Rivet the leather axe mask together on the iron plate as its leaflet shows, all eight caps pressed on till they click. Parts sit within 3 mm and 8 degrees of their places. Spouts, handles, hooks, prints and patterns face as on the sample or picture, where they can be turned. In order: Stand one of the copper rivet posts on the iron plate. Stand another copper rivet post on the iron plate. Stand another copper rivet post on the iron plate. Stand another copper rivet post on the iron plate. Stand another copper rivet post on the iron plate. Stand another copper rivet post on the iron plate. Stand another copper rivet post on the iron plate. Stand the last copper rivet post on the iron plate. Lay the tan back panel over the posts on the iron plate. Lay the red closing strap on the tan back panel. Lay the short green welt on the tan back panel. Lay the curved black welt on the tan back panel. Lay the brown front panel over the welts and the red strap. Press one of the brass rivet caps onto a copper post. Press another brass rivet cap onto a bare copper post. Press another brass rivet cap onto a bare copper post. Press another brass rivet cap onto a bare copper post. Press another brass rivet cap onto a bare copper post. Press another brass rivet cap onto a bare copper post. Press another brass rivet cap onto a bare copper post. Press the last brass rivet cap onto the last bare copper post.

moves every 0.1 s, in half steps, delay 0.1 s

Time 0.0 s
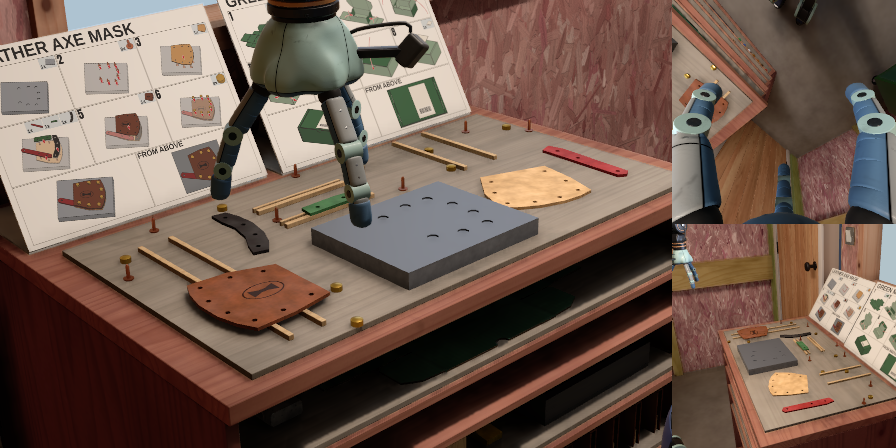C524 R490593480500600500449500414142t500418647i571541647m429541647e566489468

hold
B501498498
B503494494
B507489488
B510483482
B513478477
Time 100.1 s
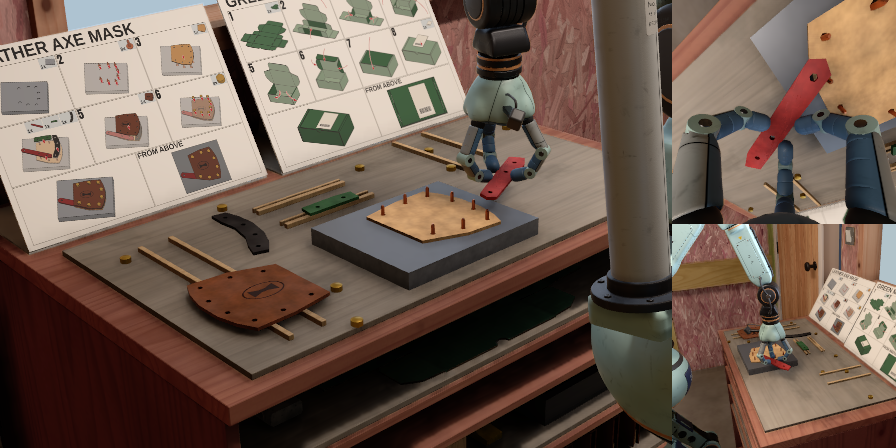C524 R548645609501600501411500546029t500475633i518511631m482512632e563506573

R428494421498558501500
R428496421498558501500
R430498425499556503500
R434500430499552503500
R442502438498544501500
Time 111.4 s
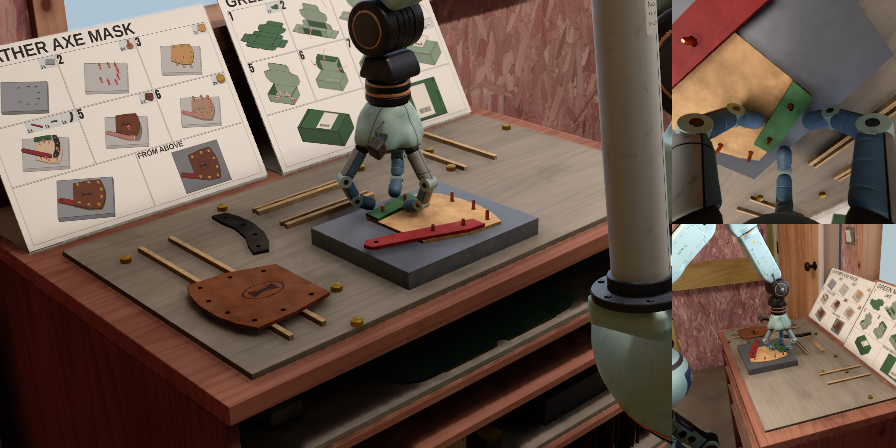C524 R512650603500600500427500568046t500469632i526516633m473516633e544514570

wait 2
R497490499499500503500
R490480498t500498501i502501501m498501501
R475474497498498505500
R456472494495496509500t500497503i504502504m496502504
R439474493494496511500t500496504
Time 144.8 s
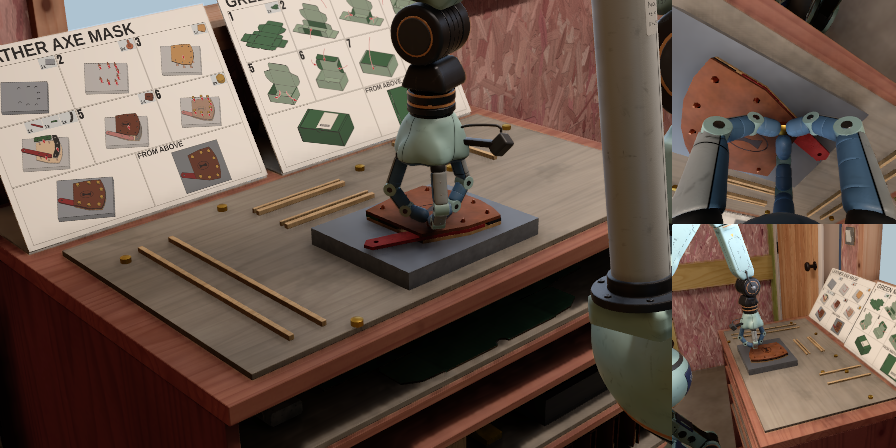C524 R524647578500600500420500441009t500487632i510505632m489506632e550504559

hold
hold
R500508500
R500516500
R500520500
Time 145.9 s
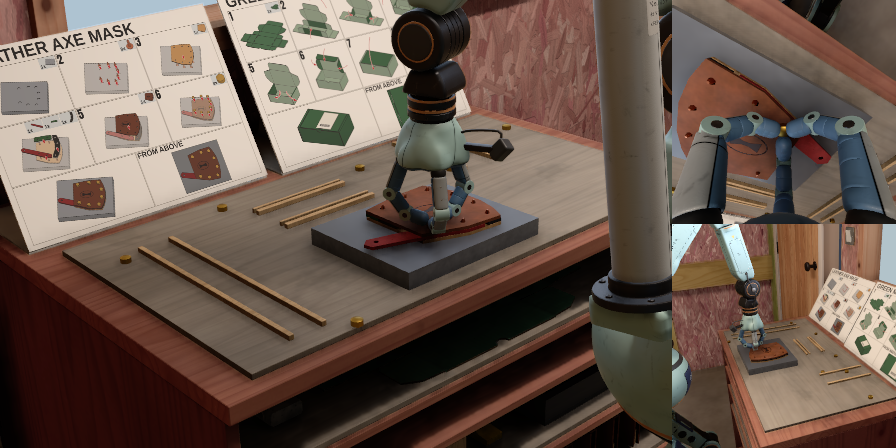C524 R524648578500600500420500441010t500487630i511506630m488506630e549505559

R500502500t500498500i502501500m498501500
R500502500t500495500i504502500m496502500
R500498500
R500494500i504503500
Rt500497501i504503501m497502501
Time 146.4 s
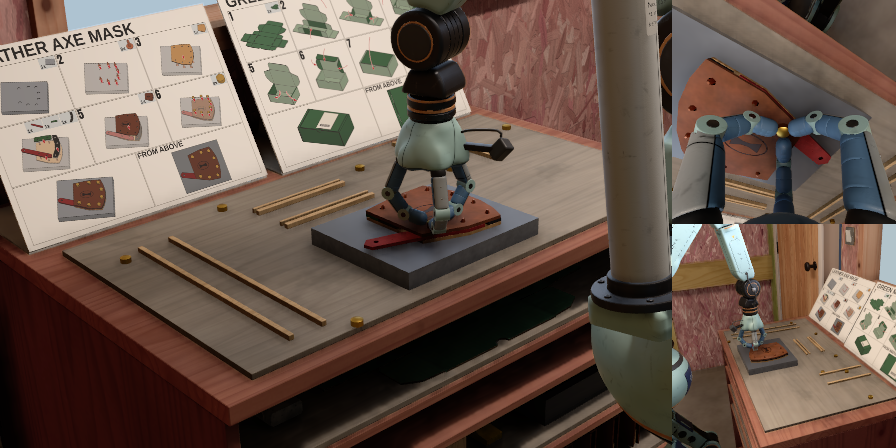C524 R524648578500600500420500441016t500483630i514507630m486508630e549505559

Rt500497502i503503502m497502502
Ri503502502
hold
Rm499501501
hold
R500498500
R498490496
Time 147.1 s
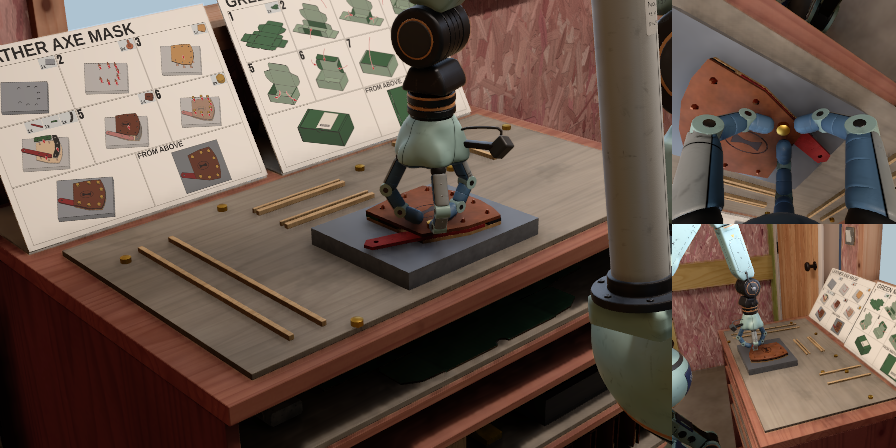C524 R524648578500600500420500441026t500479632i518510632m482510632e549504559

R494482490
R485480474500502500500t500503499i497498498m503498498
R476480458500504500500t500500501i500500501m501500500
R468486444500504500500t500502500i498499499m503498499
R462494436500506500500t500499501i500500501m499500501
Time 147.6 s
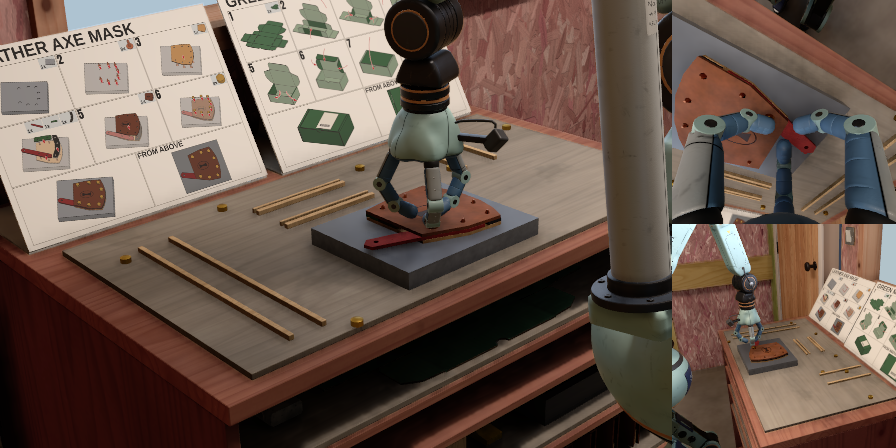C524 R521643573500600500419500442023t500481632i517510631m483510632e551501554

R461502432498506501500
R461506432498506501500
R461508432498506501500
R463510431498506501500
R463514433500506500500
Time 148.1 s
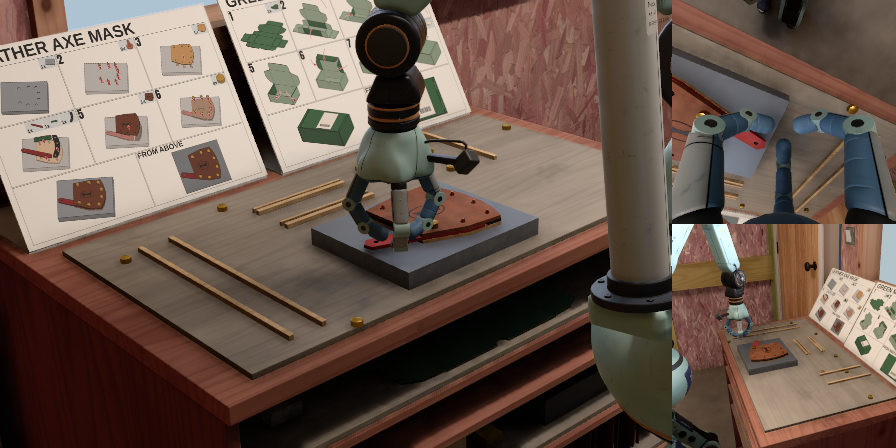C524 R511644555500600500416501446024t500480633i517510632m483509632e545502546

R462516434500504500500
R464518435498504501500
R466520438498506501500
R474520454
R483518470
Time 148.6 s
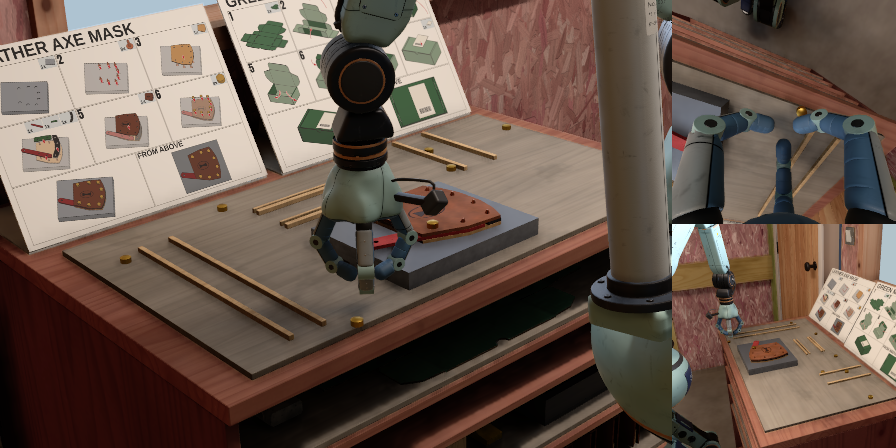C524 R501648537501600501413501451024t500480633i517510632m483510632e535506538

R493510488
hold
R500500500
hold
R500502500
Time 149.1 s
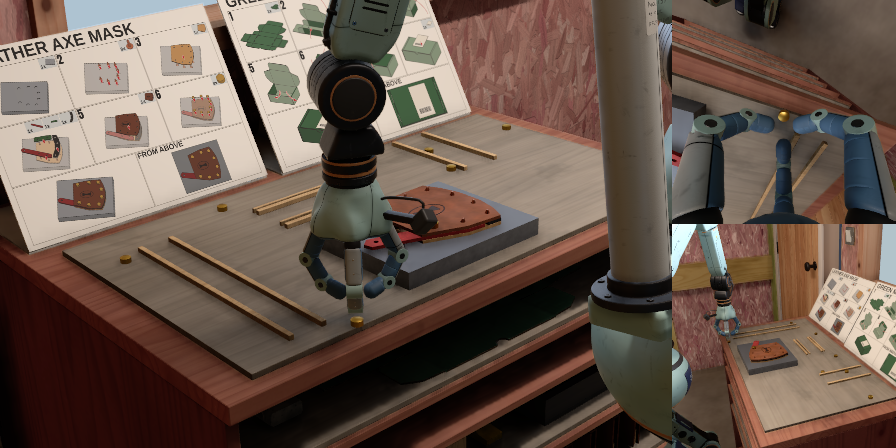C524 R498650533500600500413501451024t500480633i517510632m483510632e532508536

R500512500
R500524500
R500528500
R500524500
R500518500
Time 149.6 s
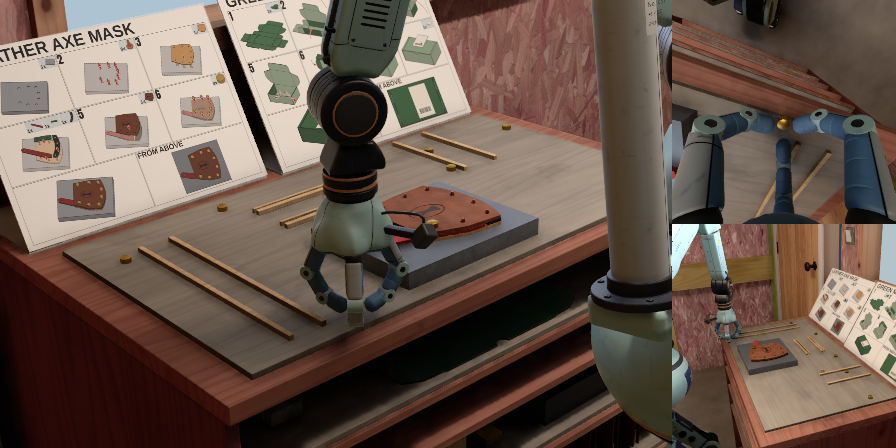C524 R499655533501600500413501451024t500480633i517510632m483510632e529511537

R500512500
R500506500
hold
hold
Rt500505500i496498500m504498500
hold
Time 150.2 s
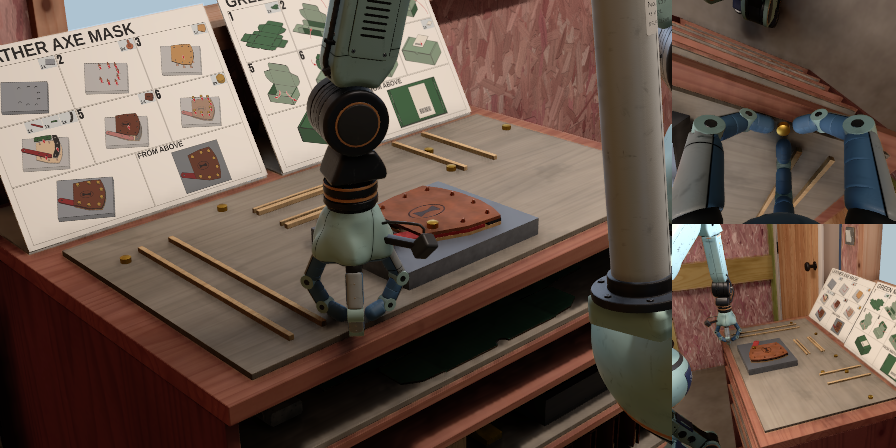C524 R499657533500600500413500451024t500480633i517510632m483509632e527513537

Rt500505500i496498500m504498500
Rt500504500i496498500m504498500
Rt500504500i496498500m504498500
Rt500504500i496497500m504498500
Rt500500499i499499499m501500499
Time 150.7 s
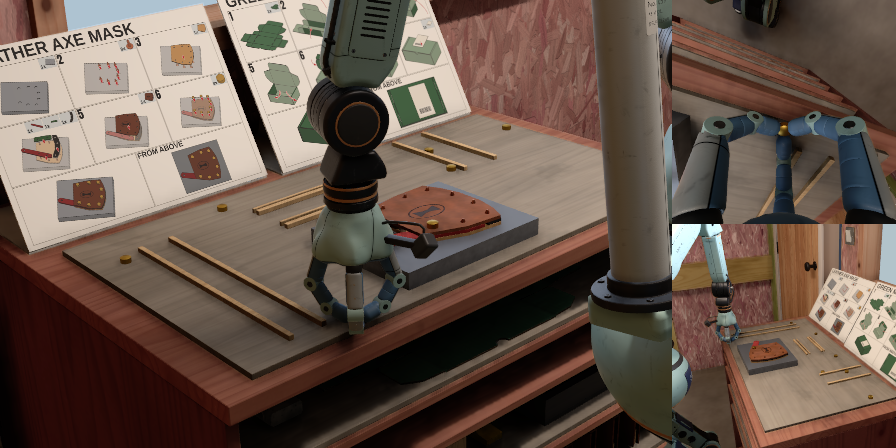C524 R499657533500600500413500451011t500487633i512507633m488507633e527513537

Rt500502498i497498497m503498497
Rt500503497i495497496m505497496
hold
Ri496498498m504498498
Rt500502499
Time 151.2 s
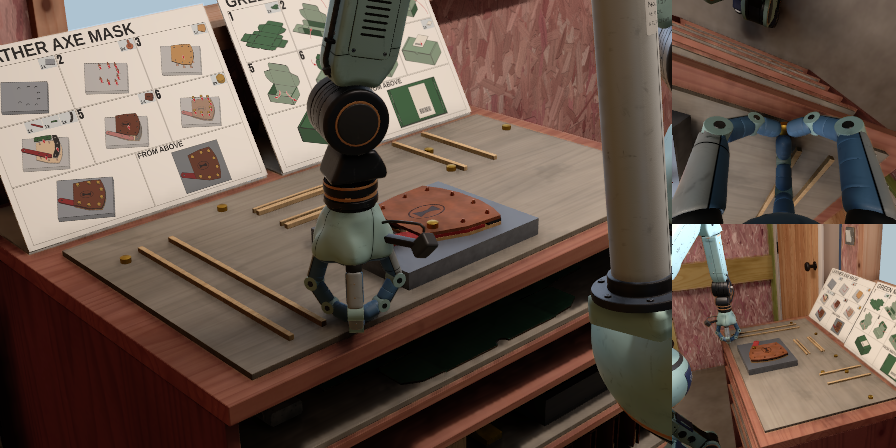C524 R499657533500600500413500451009t500488632i511506632m489506632e527513537

hold
R500502500500502500500
R501498502
R502494506
R510486513500502500500
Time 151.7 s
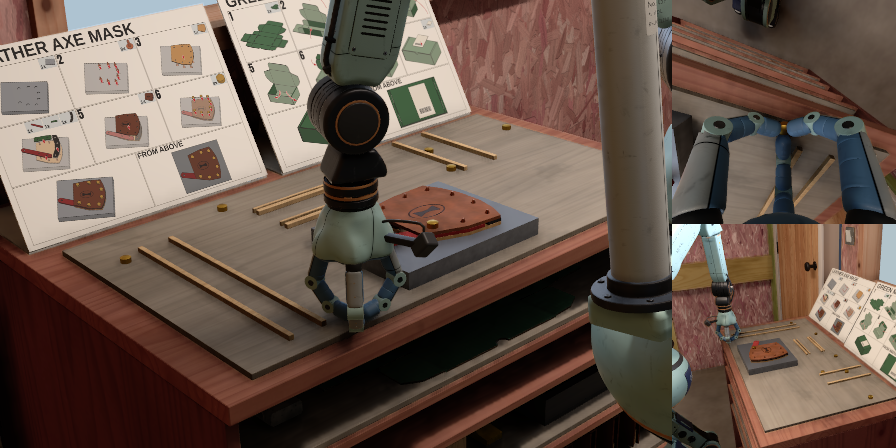C524 R499657533500600500412500452009t500488632i511506632m489506632e527513537

R518480523500504500500
R530476540500506500500
R537474554500508500500
R545474561500510500500
R549476566500510500500
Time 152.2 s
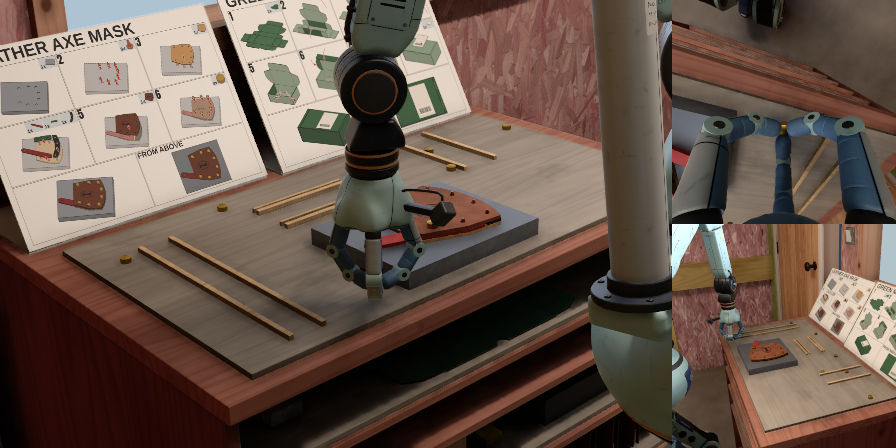C524 R506651543500600500410500457009t500488632i511506632m489506632e534507542

R550478568502510499500
R548478569502510499500
R548478569502510499500
R551480570499510498500
R551484570499510498500
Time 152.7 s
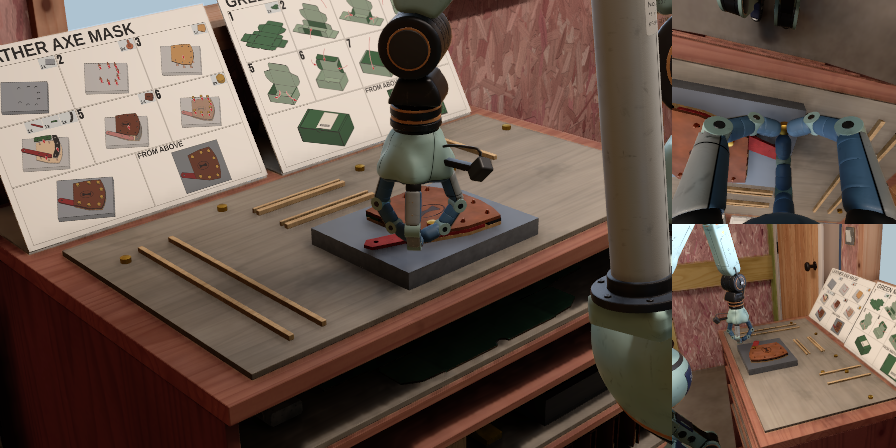C524 R520645562500600500406500465009t500488632i511506632m489506632e547501549

R549486571502512499500
R549488566502510499500
R544490560502508499500
R532496545502508499500
R521504530
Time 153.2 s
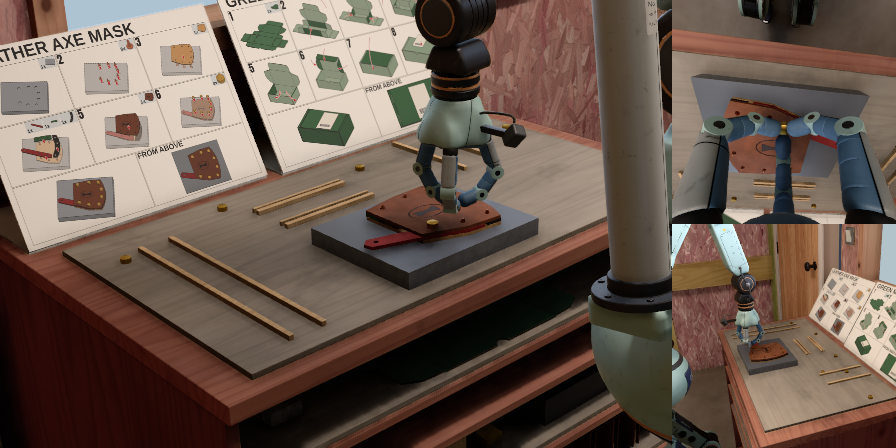C524 R532642579500600500403500474009t500488632i511506632m489506632e557499556

R511504515
hold
hold
hold
R502510499
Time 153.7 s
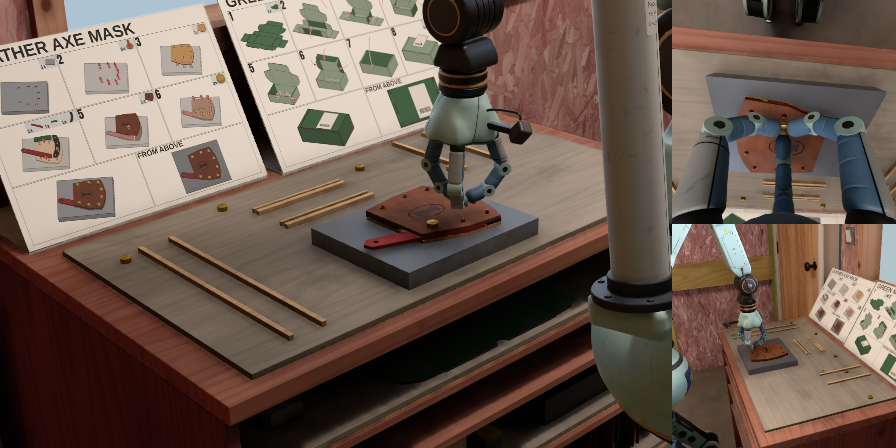C524 R534642582500600500403500476009t500488632i511506632m489506632e558499557

R502520499
R500520500
R500514500
R500510500
R500508500
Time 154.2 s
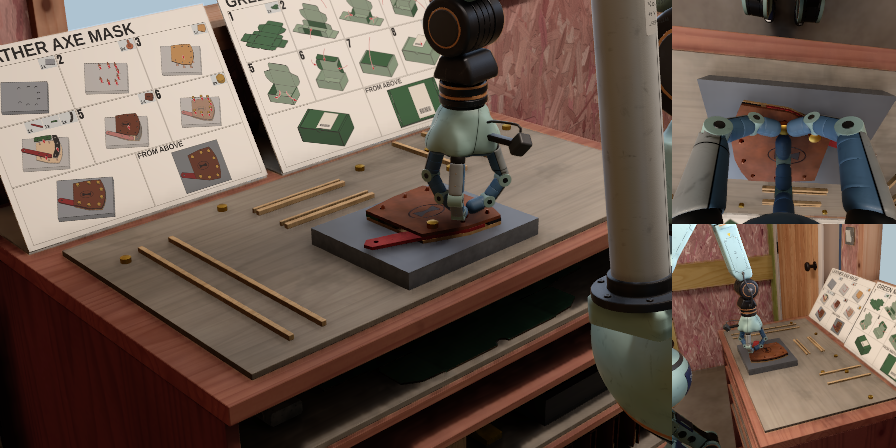C524 R534646582500600500403500475009t500488632i511506632m489506632e555502560

R500506500
R500506500
Rt500502499m505499497
hold
hold
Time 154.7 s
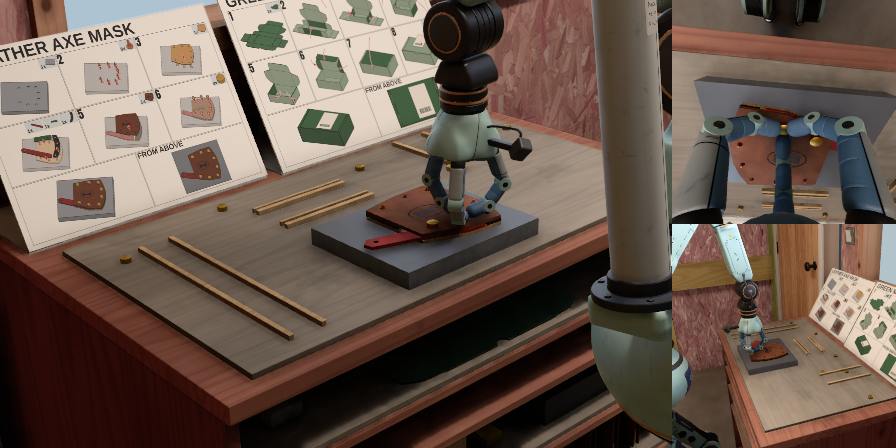C524 R534647582500600500403500475009t500488632i511506632m489506632e554503561

R500508500
R500516500
R500520500
R500522500
hold
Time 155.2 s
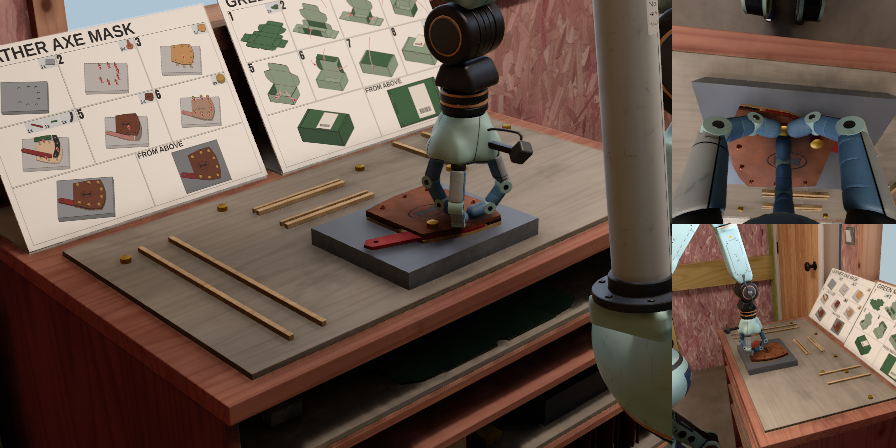C524 R534648582500600501403500475010t500487630i511506630m489506630e554503562

R500520500
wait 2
R500512500t500501500i498499500m502499500
R500504500t500500501i499500500m501500500
R500502500t500498500i502501500m498501500
R500502500t500495500i504502500m496502500
R500498500
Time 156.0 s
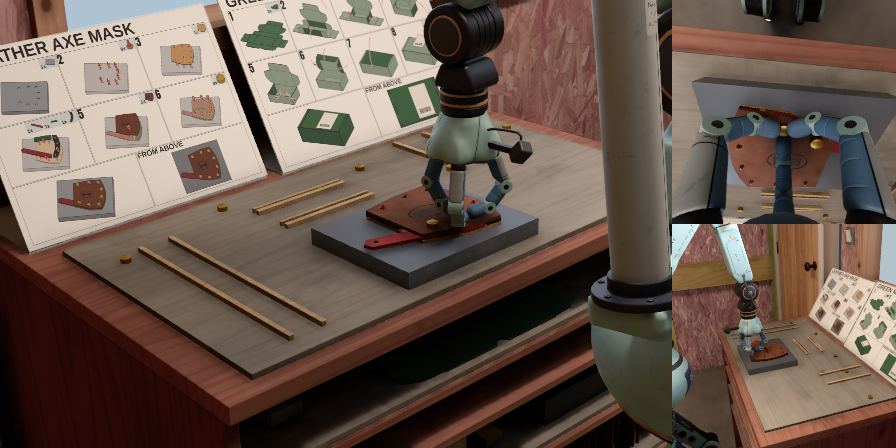C524 R535648582500600500403500475011t500487630i511507630m488506630e554503562

R500494500m497502500
Rt500497501i503502501m497502501
Rt500497502i503502502m497502502
Rt500497502i503502502
Rm498502502
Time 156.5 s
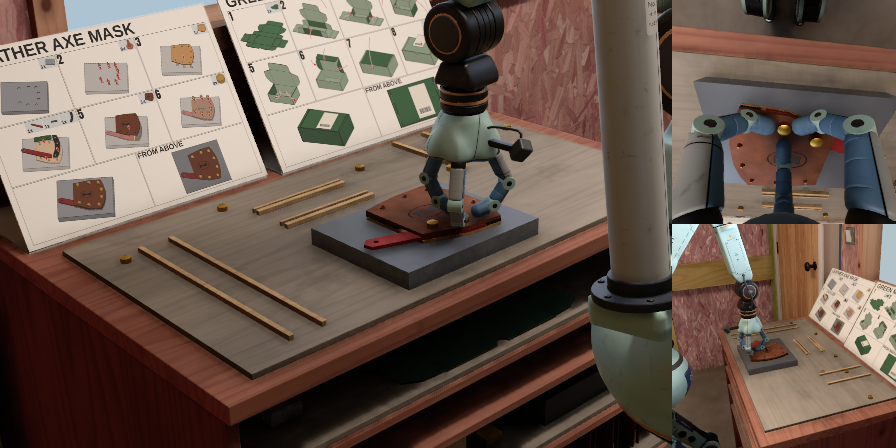C524 R535648582500600500403500475023t500480631i517510631m483509631e554503561

Rm499501501
hold
Rt500499500
R498492505
R494484511t500501500m501500500
R487478527t500503499i497498498m504498498
R481478547t500501500i500500501m501500500
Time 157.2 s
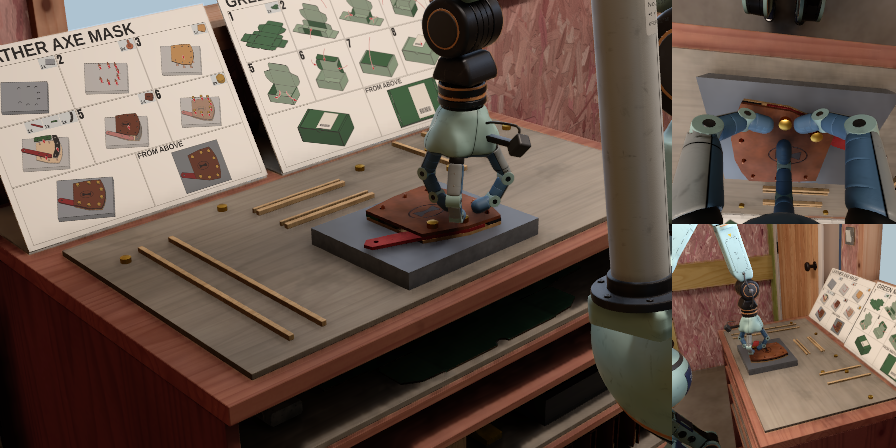C524 R534646583500600500403500476026t500479632i518510632m482510632e555502560

R473482565i500500501
R466488579
R463492587
R462494592
R462498592
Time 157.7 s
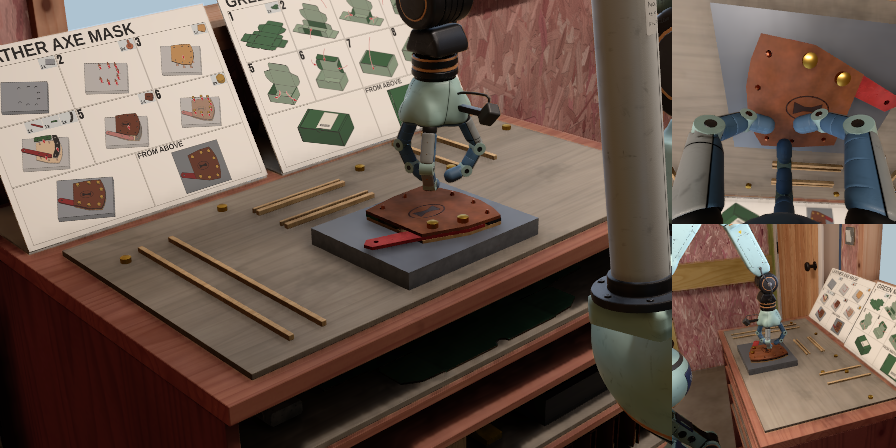C524 R526641601500600500403500475024t500480632i517510633m483510632e555505565

R460502592
R460506592
R460506592
R460508592
R461512590
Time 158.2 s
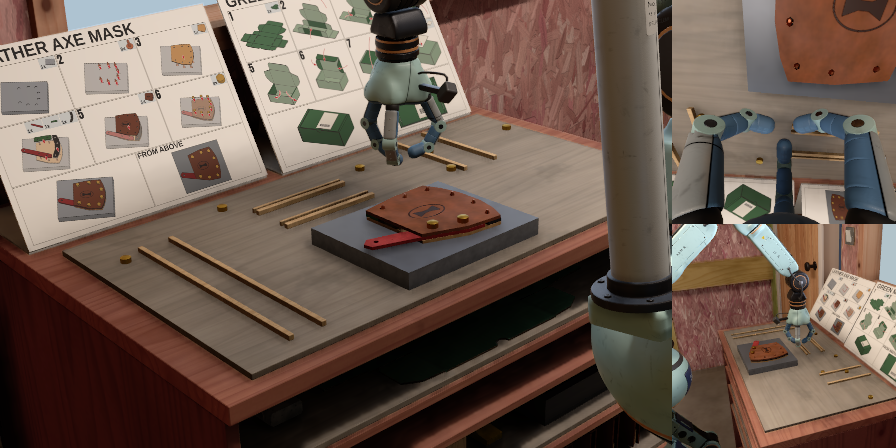C524 R516642627500600500403500475024t500480632i517510633m483510632e550517577

R461514590
R461516590
R467520581
R471524566
R480524545
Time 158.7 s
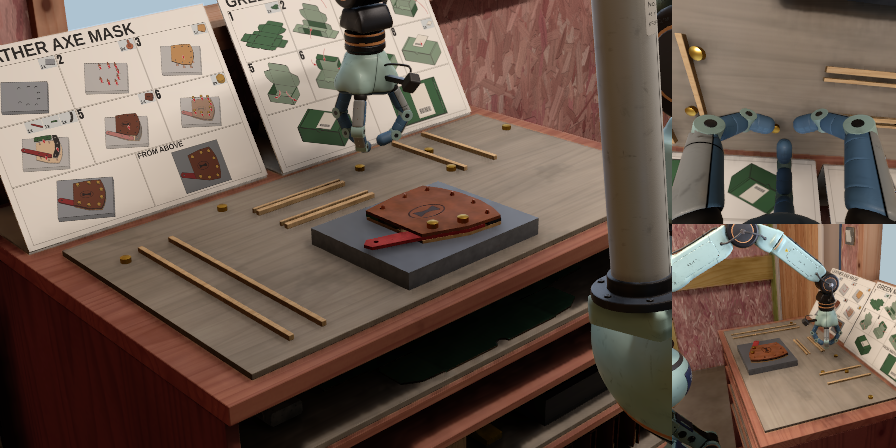C524 R506646650501600500403500476024t500480632i517510633m483510632e544536589

R487520527
R494512511
hold
R500500500
hold
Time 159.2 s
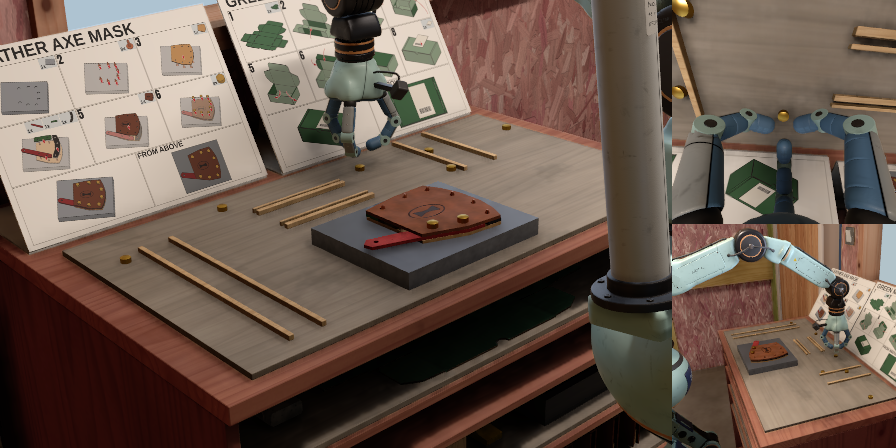C524 R502650657500600500403500476024t500480632i517510633m483510632e543545593

R500502500
R500514500
R500524500
R500528500
R500524500
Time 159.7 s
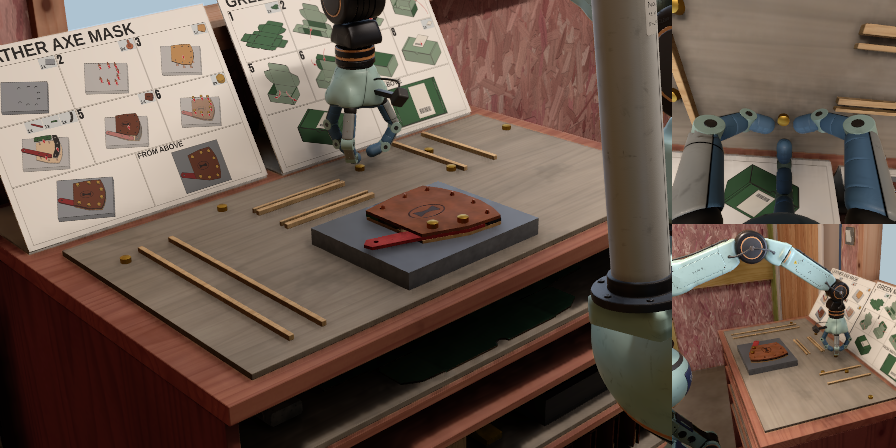C524 R502654658500600500403500476024t500480632i517510633m483510632e542546594

R500518500
R500512500
R500508500
R500502500
hold
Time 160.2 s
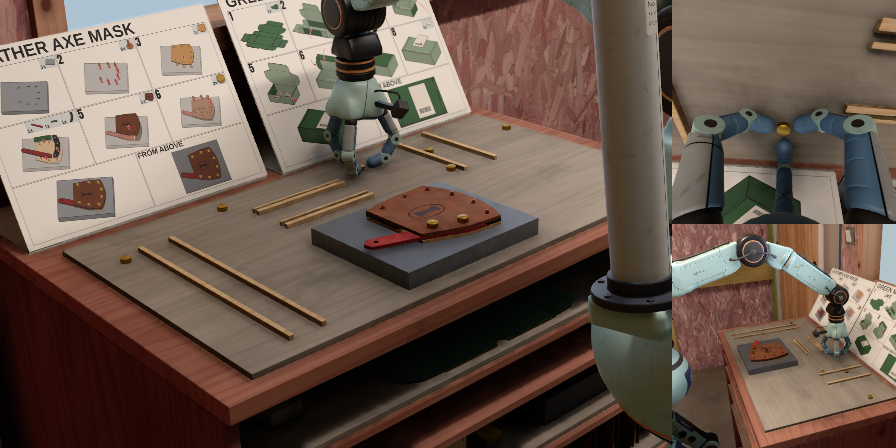C524 R502657658500600500403500476024t500480632i517510633m483510632e542549595

Rt500504500i495497500m504497500
hold
Rt500504500
Rt500504500i495497499m504498500
Ri495497499m504498500
Rt500504500i496497500m504498500
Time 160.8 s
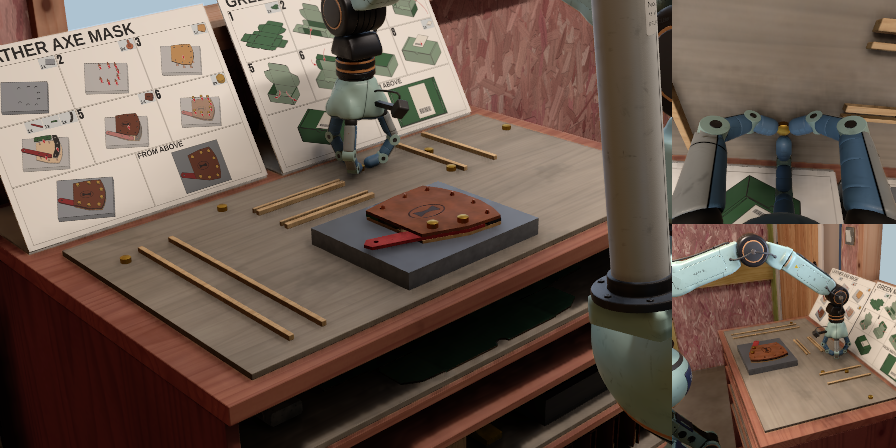C524 R502657658500600500403500476014t500485632i512507633m487507632e542549595

Rt500499500i499500500m501500500
Rt500501498i497498497m503498497
Rt500502498i495497496m504497496
Ri496498497
Ri498499499m502499499
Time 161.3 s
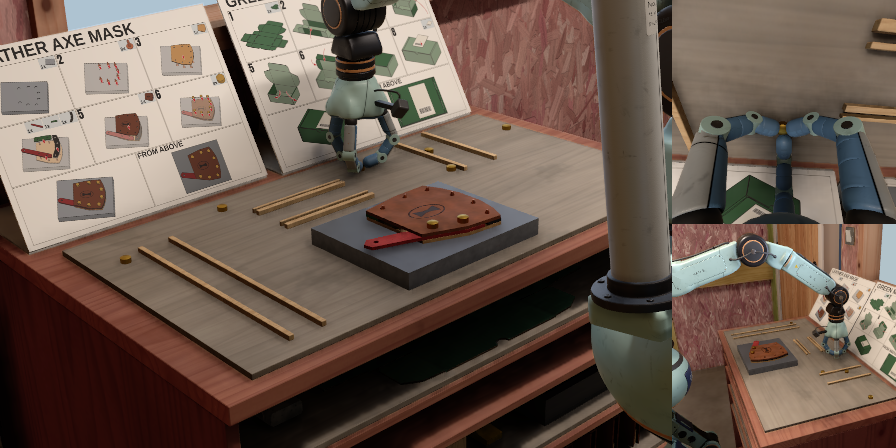C524 R502657658500600500403500476009t500486632i510506632m490506632e542549595

hold
hold
R501498497i498498498m503498498
R504494494t500503499i497497498
R509488485t500502499i498498499m502499499
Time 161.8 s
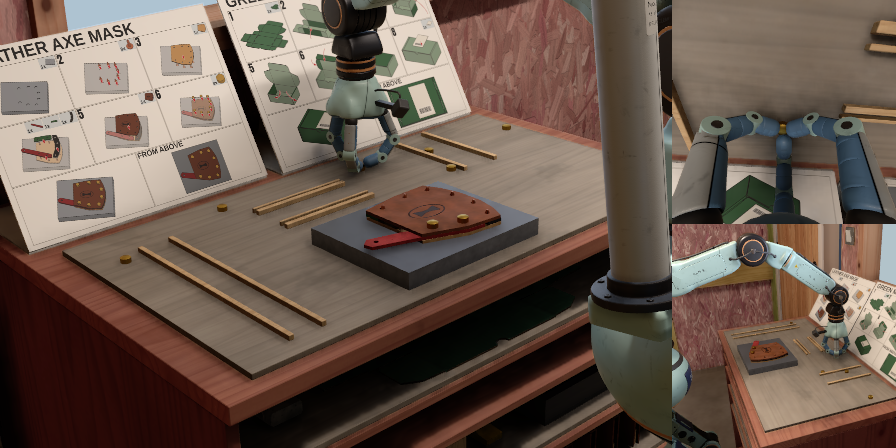C524 R503657657500600500403500476009t500486632i510506632m490506632e542549595

R515482474
R525478457
R534476440
R541476427
R548476417
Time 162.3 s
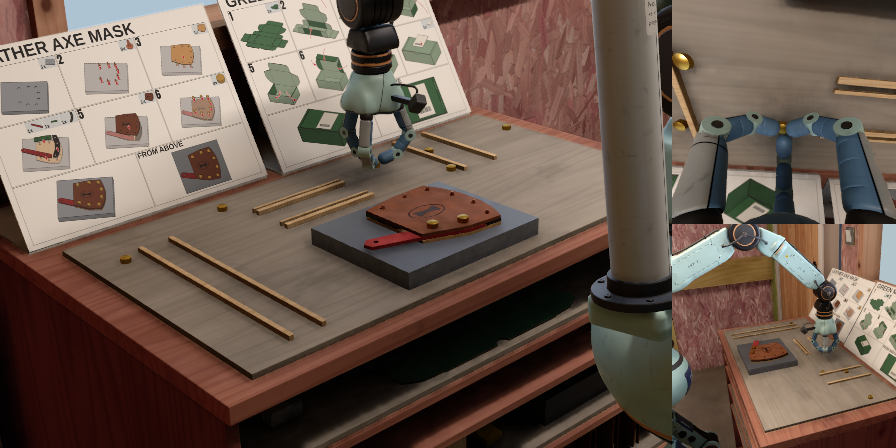C524 R509652646500600501403500476009t500486632i510506632m490506632e544536590

R552476411
R552478411i498497498m503498498
R550482412t500503498
R552482411i497497498
R553482413
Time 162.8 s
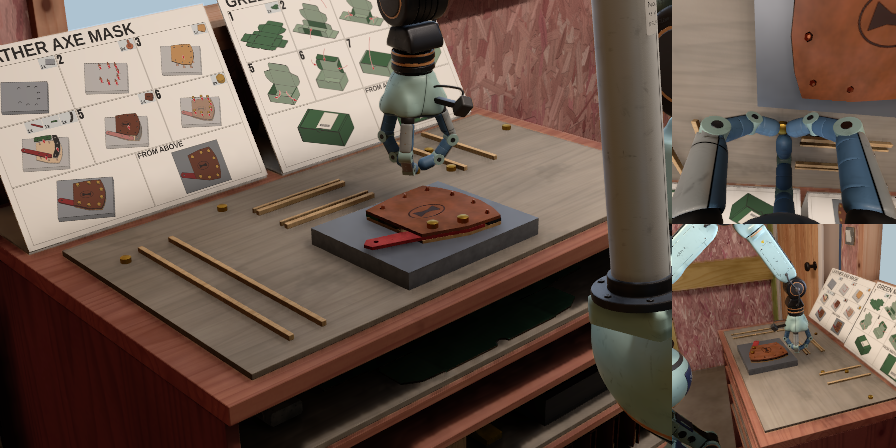C524 R523646622500600501403500475009t500486632i510506632m490506632e551516578

R554484411
R552486411i498497498
R551488414m502498499
R546492422t500503499i499497499
R537496433i498497498
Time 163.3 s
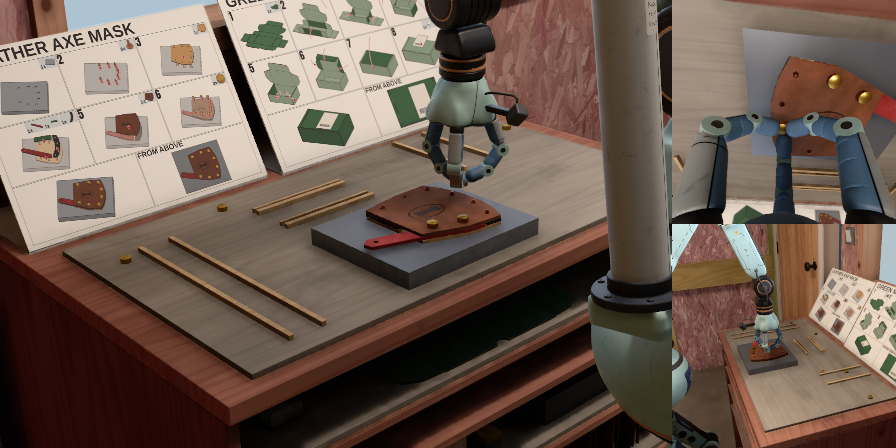C524 R537642598500600501403500475009t500486632i510506632m490506632e559503565

R528500452i499497499
R517504469
R509504485
hold
hold
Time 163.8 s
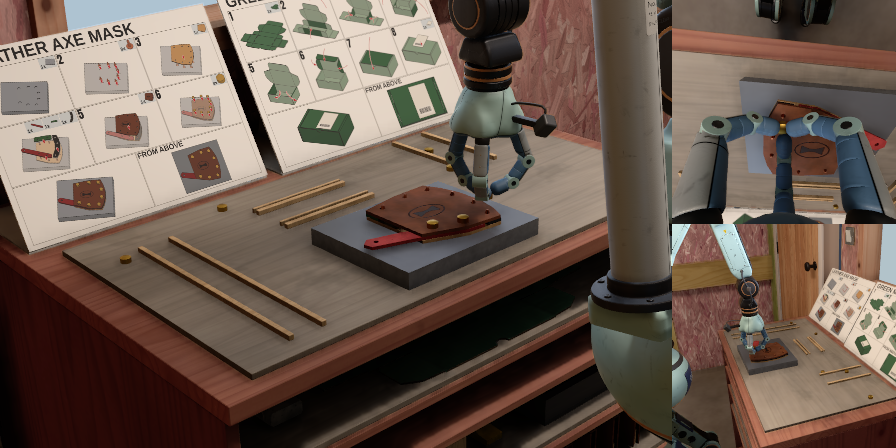C524 R543642588500600501403500475009t500486632i510506633m490506633e561499560

hold
R500508500
R500516500
R500518500
R500514500
R500510500
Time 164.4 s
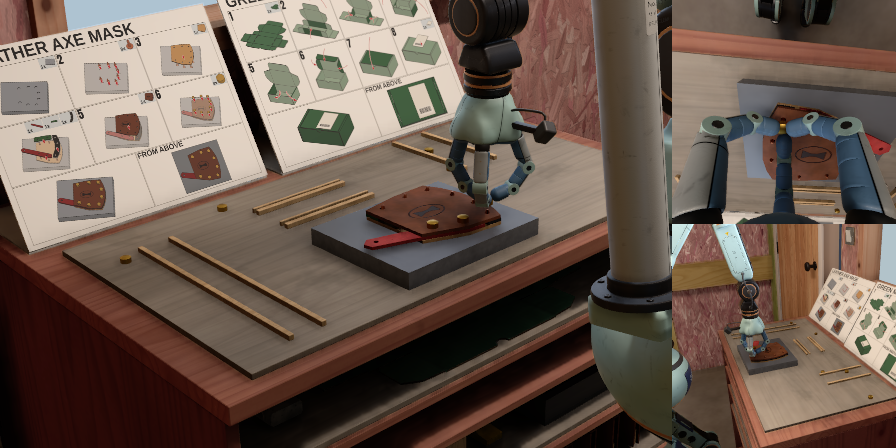C524 R543645588500600500403500475009t500486632i510506633m490506633e560501562

R500508500
R500508500
R500506500
hold
hold
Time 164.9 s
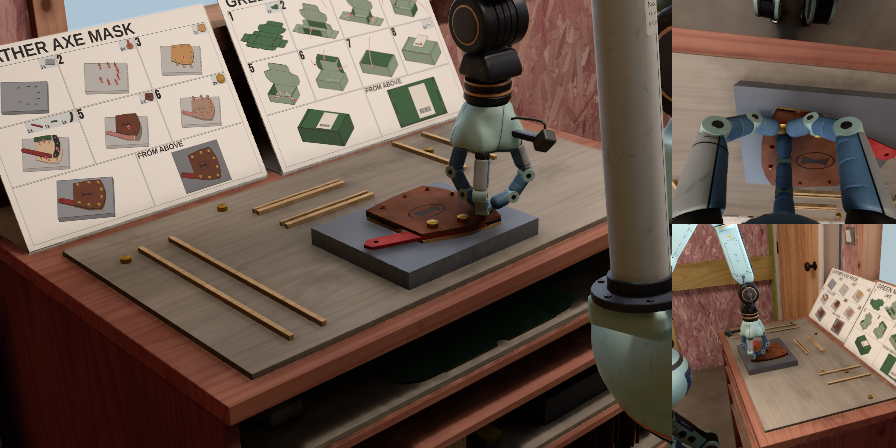C524 R543647588500600500403500475009t500486632i510506633m490506633e559503564

R500508500
R500516500
R500520500
R500522500i497498498m503498498
R500522500i496498499
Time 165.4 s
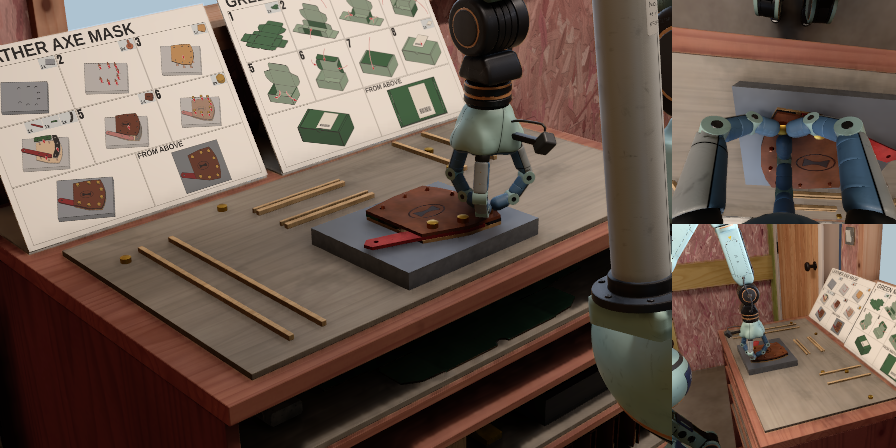C524 R543648588500600501403500475009t500486631i510506631m490506631e558503565

Ri496497499m504497499
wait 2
R500512500t500501500i498498500m502498500
R500504500t500501500i499500500m501500500
R500502500t500498500i502501500m498501500
R500500500t500495500i504502500m496502500
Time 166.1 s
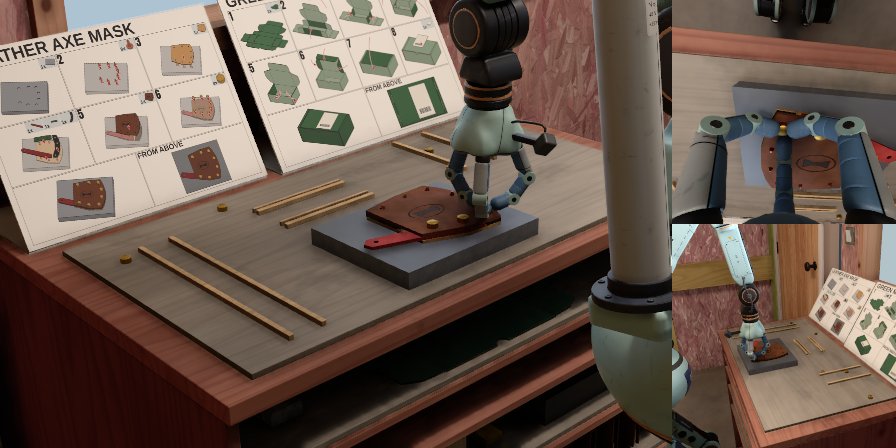C524 R543648588500600501403500475010t500486630i510506630m490506631e558503565

R500498500i504503500m496503500
R500494500i505503501m495503501
Rt500498501i504502501m496502501
Rt500498502i504502502m496501502
hold
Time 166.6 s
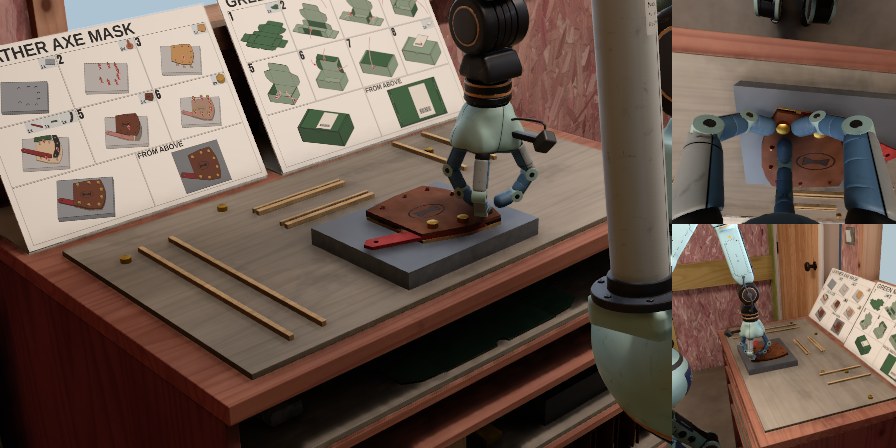C524 R543647588500600500403500475021t500481631i515510631m484510631e558503564

Rm498501501
hold
Rt500499500
Ri501500500
R494492500500502500500
R486484504t500501500i500499500
R470480512500502500500t500503499i497498498m503498498
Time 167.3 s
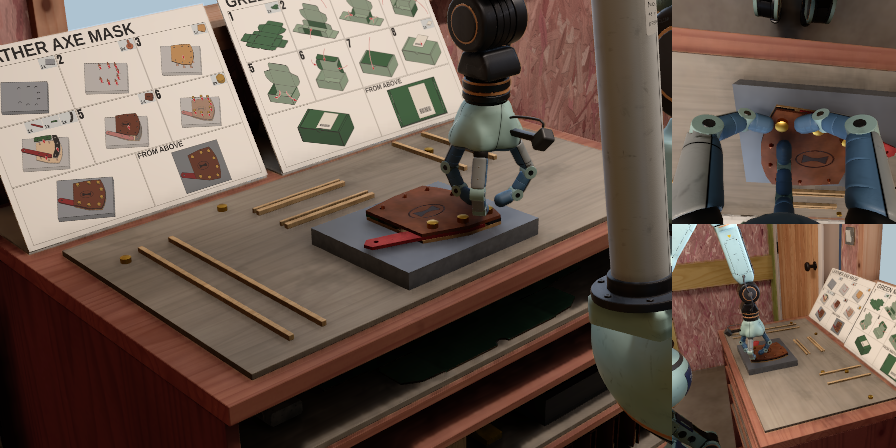C524 R542646588500600500403500476027t500479632i518511632m481511632e559502564

R454480519500504500500t500500501i500500501m500500501
R433484526500506500500t500502499i498499499m503498499
R417488530500506500500t500500501i500500501m500500501
R410492533500506500500
R404494535500508500500
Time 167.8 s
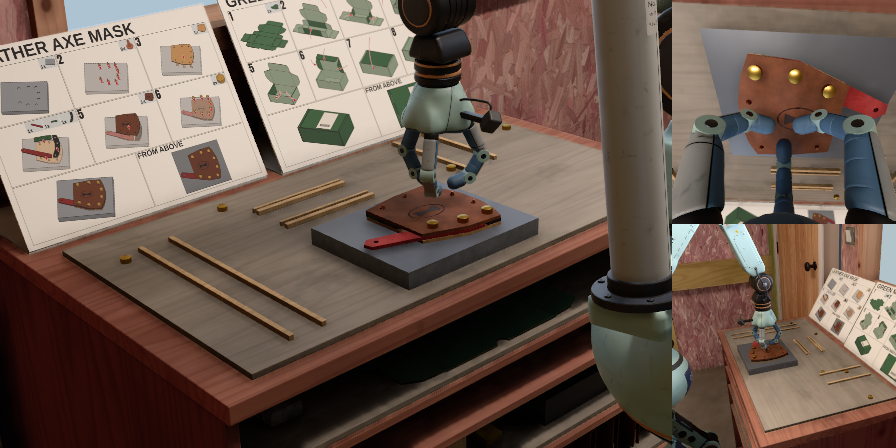C524 R525642595501600501402501480023t500481632i517510632m483510632e555503562

R402496536499508503500
R401500539499508503500
R401502539501508502500
R401504537500508500500
R401506537500508500500
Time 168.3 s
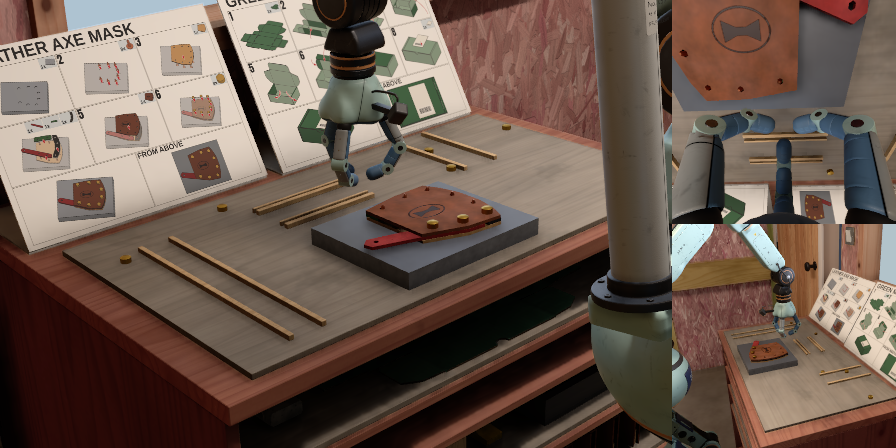C524 R498641605500600500401500488023t500480633i517510632m483510632e543513567

R402508536501508502500
R403510538501508502500
R401510539501508502500
R401514539501508502500
R404518535503508501500
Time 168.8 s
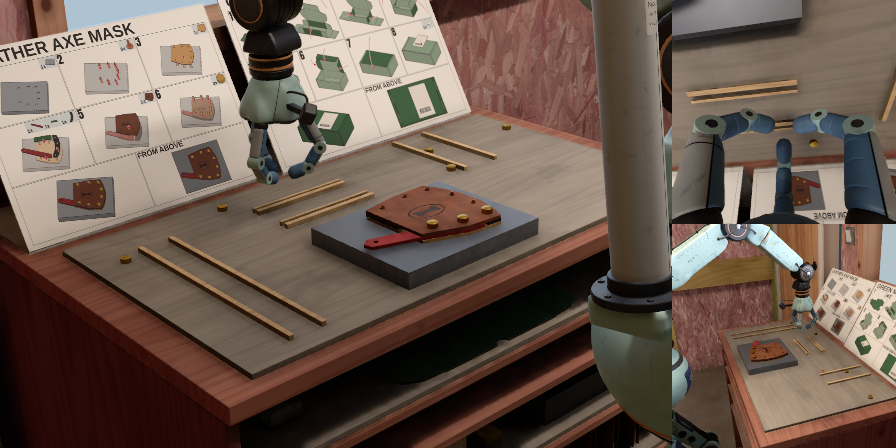C524 R472644616501600499400501496023t500480633i517510632m483510632e529530572

R414520532503508501500
R429520527502506504500
R452522520
R472520512501502502500
R487512505
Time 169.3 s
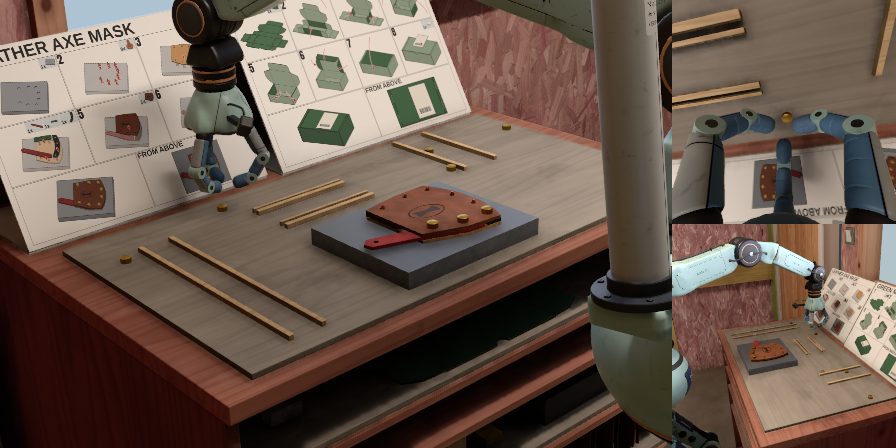C524 R453649623500600500400500501023t500480633i517510632m483510632e519554575

hold
hold
hold
R498514501
R498526501
